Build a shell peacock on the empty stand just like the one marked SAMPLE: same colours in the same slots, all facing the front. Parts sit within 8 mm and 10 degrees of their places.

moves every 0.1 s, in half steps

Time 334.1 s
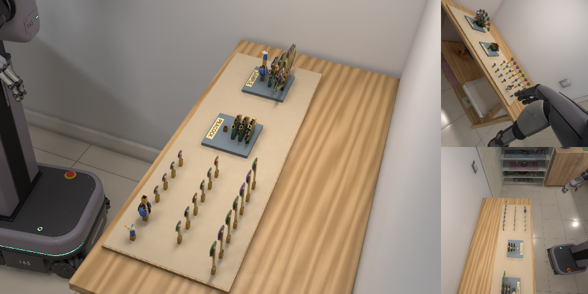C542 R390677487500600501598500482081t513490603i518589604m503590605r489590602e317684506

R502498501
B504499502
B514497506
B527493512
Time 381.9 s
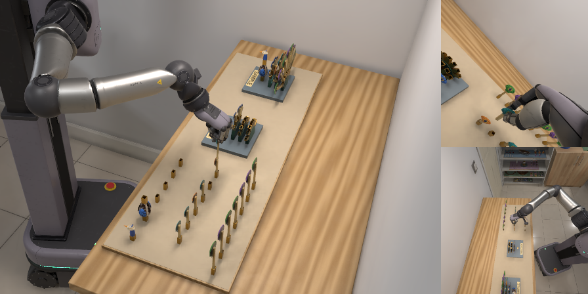C542 R513715500501600503592500460000t512531605i515547607m506537554r492534550e418674479

R549470614462500516500e630442533
R552484617462500516500e641444553
R551498620462500516500t504515495m500501499r500501499
R551504620461500514500
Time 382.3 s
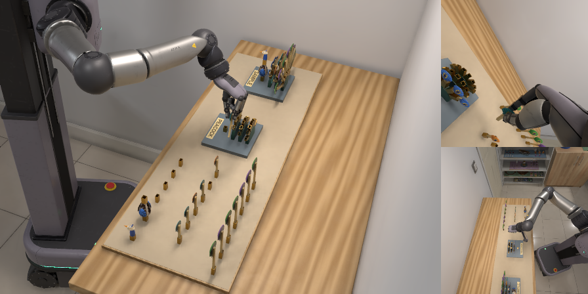C542 R522713520491597479591500459000t512531605i513546606m506538553r492535548e443663488

R550510621461500514500
R550514621461500514500
R551520620463500513500e612492639
R550526618464498514500e597508649
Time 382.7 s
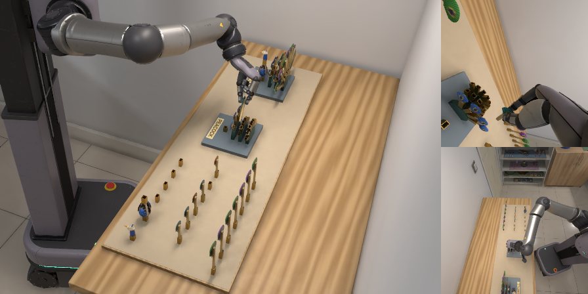C542 R530715538483590459591498459000t513530605i513546606m506538553r492536547e467657510

R548532615464498514500e582526655
R544534610466498513500e564538657
R536538596472500509500
R528540578480500506500
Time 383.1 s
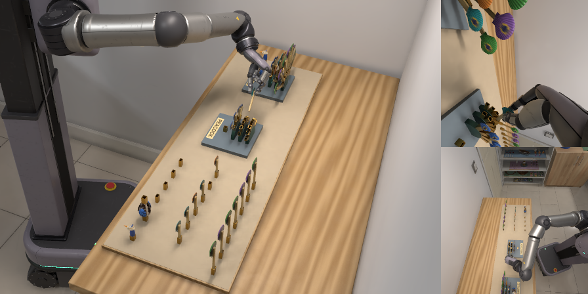C542 R539722559475576440591498460000t513530605i513546606m506538553r492536547e479663538

R516540545
R507536517496498501500
R501524502
hold
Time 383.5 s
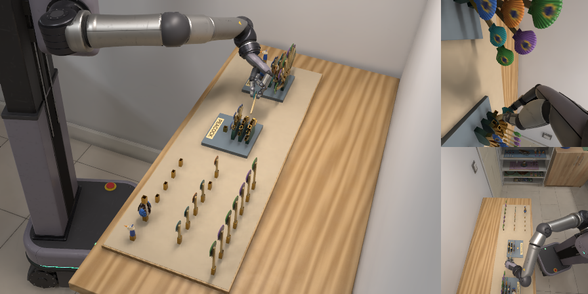C542 R541728562475574438592498460000t513530605i513546606m506538553r492536547e481669547

hold
hold
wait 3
R496498501
hold
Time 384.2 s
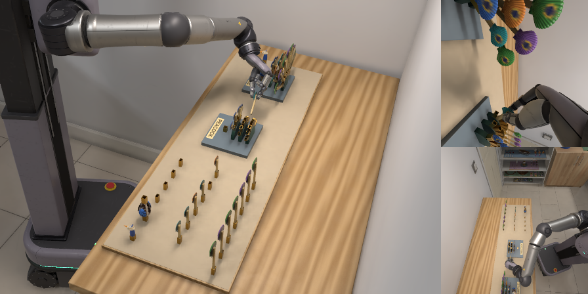C542 R541728562475574438592497461000t513530605i513546606m506538553r492536547e481669547

hold
hold
Rt502515495r500499502
Rt501513496i502489496
hold
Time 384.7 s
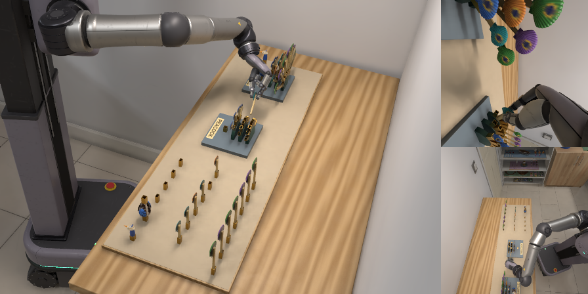C542 R541728562475574438592497460000t513531605i513547606m506538553r492535549e481669547

Rr500499501
Rt502512496
Ri502488496r500499501
hold
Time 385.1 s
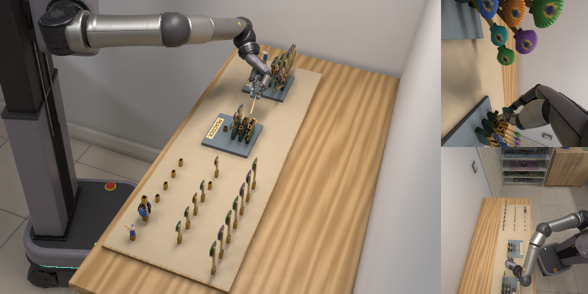C542 R541728562475574438592497460000t512531605i514547606m506538553r492534550e481669547

hold
hold
R494498499
R492500496
R491502494
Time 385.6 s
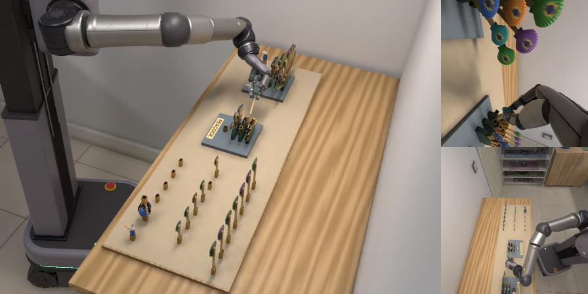C542 R540728562475574438592497461000t513531605i514547606m506538553r492533550e481669546

R493504493
R493506490
R494508487
R492510484
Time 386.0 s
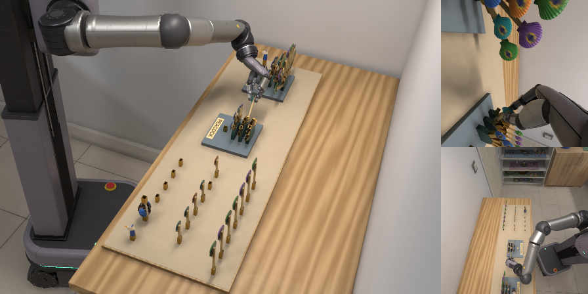C542 R539730560475574438592497461000t513531605i514547606m506538553r492533550e481669544

R491512482
R492512484e499510481
R493510486
hold
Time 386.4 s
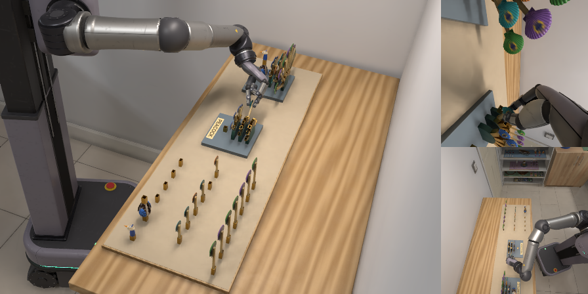C542 R538732557475574438592497461000t513531605i514547606m506538553r492533550e480670541

hold
R498500501
hold
hold
Rt501509497i501491497r500499500
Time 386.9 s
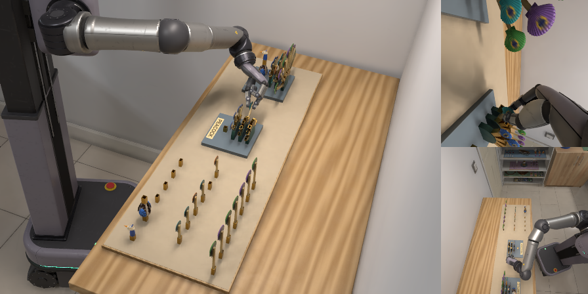C542 R538732556475574438592497460000t513531605i514547606m506538553r492533550e480670540

R497498499t500503499i500497499
Rt500499500i500501500r500501500
Rt500498500i500502500r500501500
R498498501t500497500i500503500
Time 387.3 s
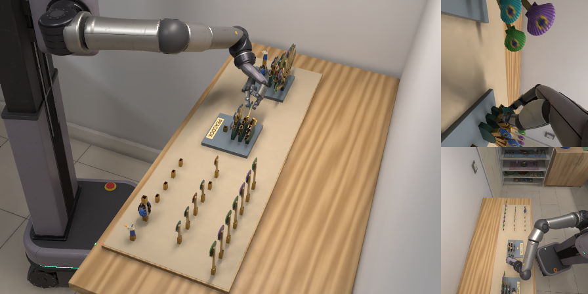C542 R538732556475574438592497461001t512530605i513549607m506538553r492533550e480670540

R501496504t500496500i500504500
R503486515t500493499i499507499m500499504r500500502
R506476523t500496499i499505499m500499503r500500504
R504462517502500499500m500499506r500500504
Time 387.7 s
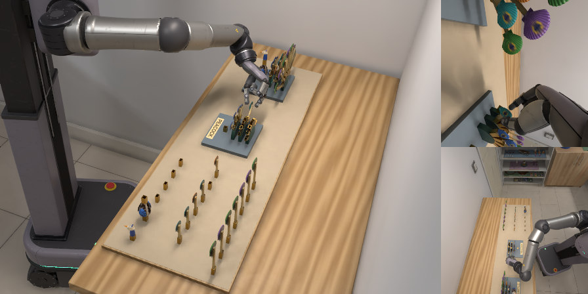C542 R539731558475574438592497460009t512524605i513555606m506537555r492534552e480669542

R496454498505500497500
R482450462511500495500i500499500
R467454428519500492500i500499500m500501503r500500501e470460390
R456460402525500491500m500500502
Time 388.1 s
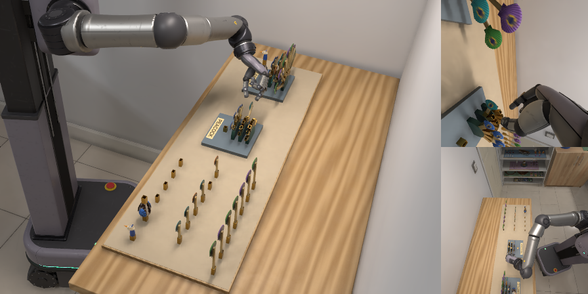C542 R537723553478579442592497461010t512524604i513555606m506537560r492534555e478663532

R451466391527500489500
R448470386529502490500m499500502
R446476387529502490500e403496363
R448480386529500490500m500500501e389510370
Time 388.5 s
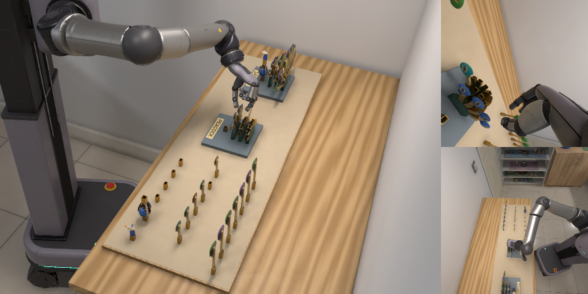C542 R528718533483589458592498460010t512523604i513555606m505537562r492534555e464658506

R447484384528500488500e378524382
R448486383528500488500e373534400
R447490384528500488500
R448494383528500488500
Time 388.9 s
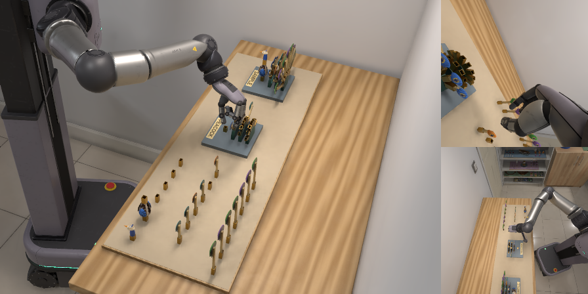C542 R519716512490596475592499460010t512523604i513555606m506537562r492534555e441664486

R448498383529500490500
R448504383529502490500
R448508383528502488500
R448516383528500488500
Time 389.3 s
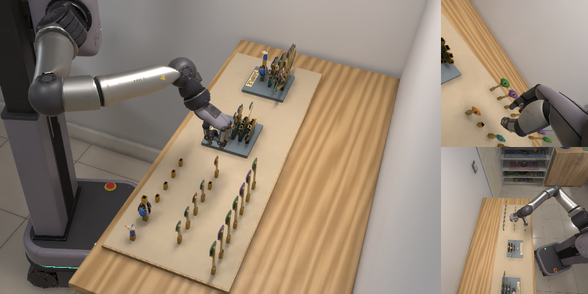C542 R510716490497600494591500460010t512523604i513555606m506537562r492534555e417674479

R449524385527500489500
R454538391527500489500
R459552402522500490500
R471566431516500494500
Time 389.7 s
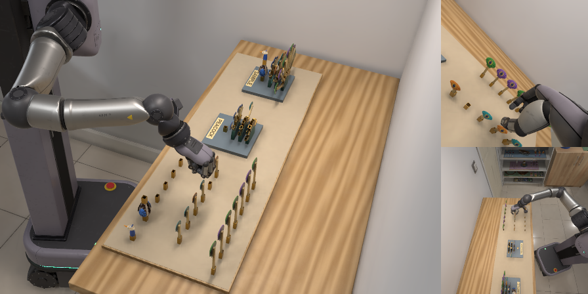C542 R502721473503600509592501460010t512523604i513555606m506537562r492534555e403683479

R482572462508500497500
R493564486
R499552498
R501532502
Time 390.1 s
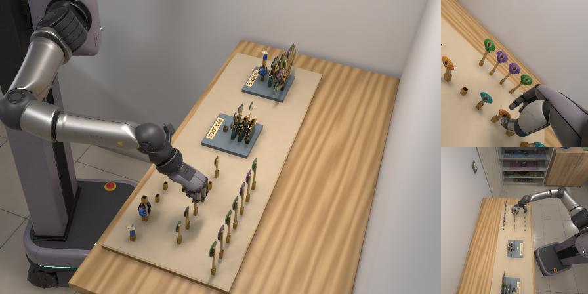C542 R499735466505599515592501460010t512523604i513555606m506537562r492534555e401685480

hold
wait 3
R499498503
R501498504
hold
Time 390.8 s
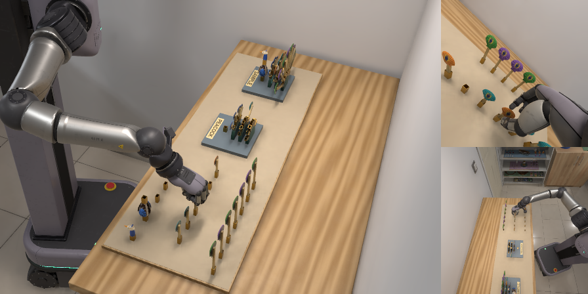C542 R499737466505599514592501460010t512523604i513555606m506537562r492534555e402684480

hold
R502498503
hold
hold
hold
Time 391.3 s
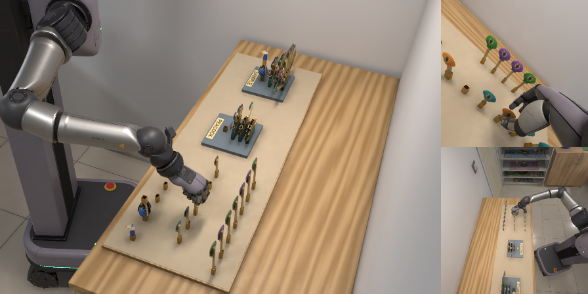C542 R500736466505599514592501460010t512523604i513555606m506537562r492534555e402684480

R498500501t500504500i500494500
hold
R498500501t500504500i501494500
Rt500504500i501494500
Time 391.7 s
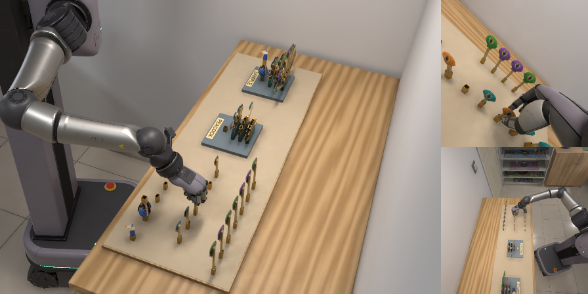C542 R499737466505599514592501460003t512527604i513549606m506537562r492534555e402684480

Ri501494500
Rt500504500i501494499
Rt501503499
R498496501t501507498i501492497m500500498r500500498
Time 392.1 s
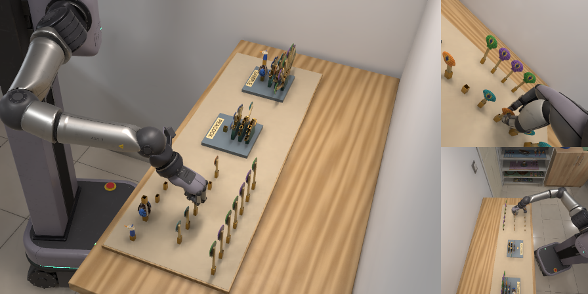C542 R499737466505599514592501460001t513528605i514546606m506537562r492534555e402684480

R498484501t502512496i502489495m500500497
R501464502t501512496r500500497
R503438508t501513496i502488496m500500497
R506418516497500502500t501512496r500500498
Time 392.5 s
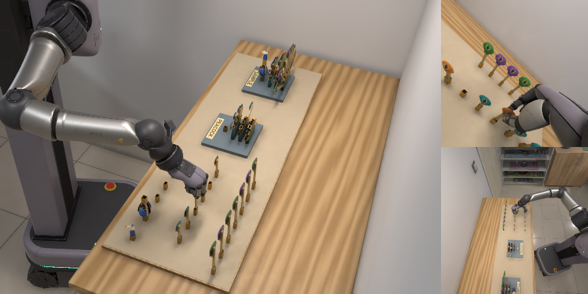C542 R499729466505599514592501460000t512530604i514546606m506537558r492534552e401684480

R517410539491500504500m500500497r500500498
R529414565484500506500
R539430591481500508500i502487495m500500497r500500498
R546448604481500508500
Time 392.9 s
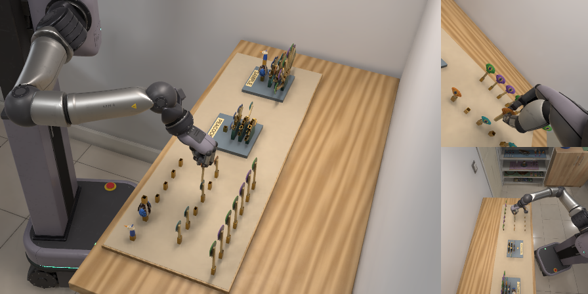C542 R503716476502600506592500460000t512530604i514546606m506537556r492534550e406681479

R549466614481500508500m500500498r500501498
R549478616481500508500
R550486618479500509500
R550492618478500507500t503511497m500501499r500501499
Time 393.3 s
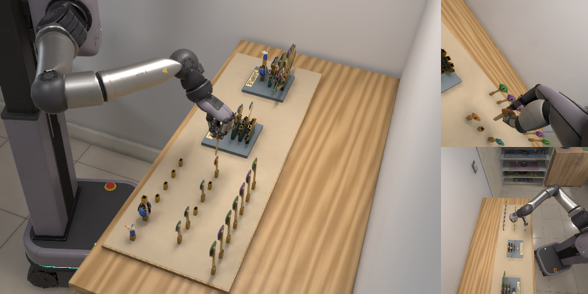C542 R513711498496600492592500460000t512530604i515545606m506537554r492535548e422672479

R551498620480500506500
R550502621481500508500e617450549
R548506619481500508500e619456563
R550508618481500508500t503512496i500488495r500501499e619464577
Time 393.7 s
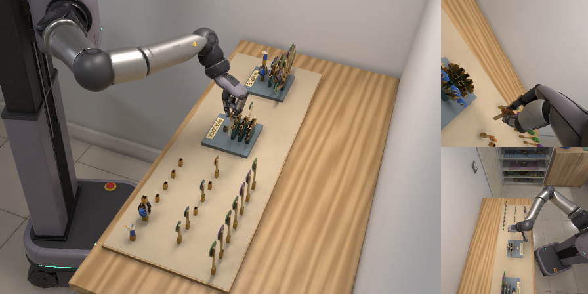C542 R521712517492598481591500459000t513529605i515545606m506538553r492535548e443662488

R550510618480500506500e615472589
R550512618480500506500
R547516618480500506500
R547518613481500508500
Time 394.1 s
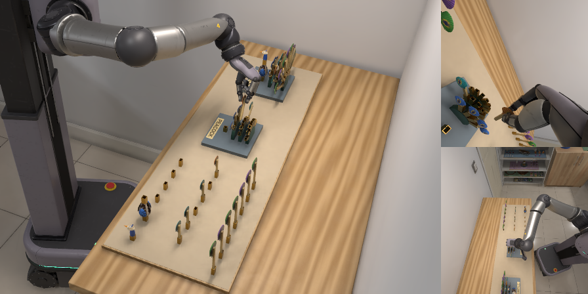C542 R532714540487594468591499459000t514529605i514545606m506538553r492536547e463657506

R541520600486498504500
R532518584491498504500e551514586
R521522556
R511524534
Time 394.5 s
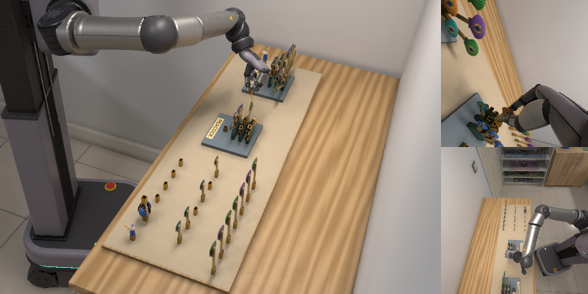C542 R537718554484591462592499460000t514529605i514545606m506538553r492536547e474659523

R504518514
hold
hold
hold
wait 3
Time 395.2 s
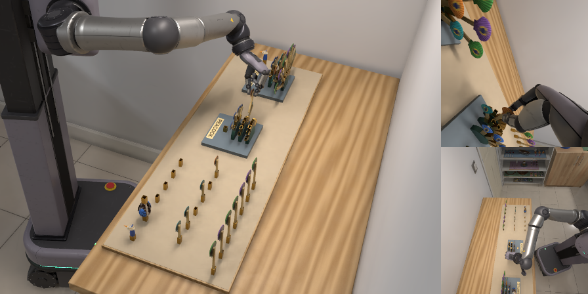C542 R538720554485591462592499460000t514529605i514545606m506538553r492536547e475660524

R496496501
Rt500512496i502489496
hold
hold
